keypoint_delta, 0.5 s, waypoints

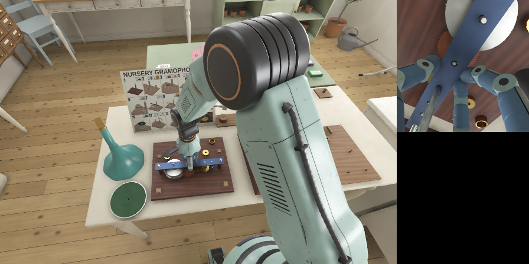R -36 682 358, 1 100 -7, -11 7 99, 18, tips 0 -38 148, 6 1 145, -7 1 145. Base. Head -8 54. Camera 759, 0 81 59, 100 0 0

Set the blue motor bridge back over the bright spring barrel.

R500502500498501515502499485t500510498i495494496m505493496 E499500
